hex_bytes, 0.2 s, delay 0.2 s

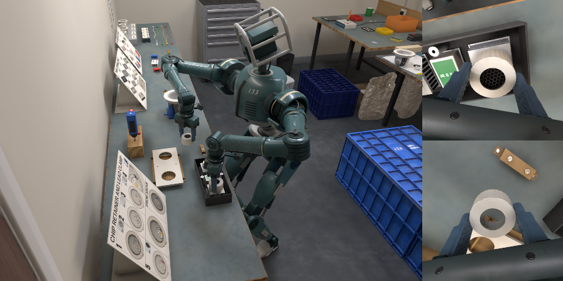R -116 877 1295, -1 100 0, 84 1 -54, 58. L 18 895 986, 1 100 0, -21 0 -98, 59. Base. Camera 971, 0 57 82, 100 0 0

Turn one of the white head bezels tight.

8008008008008008008CB8008007F48067FF49D51F800800800
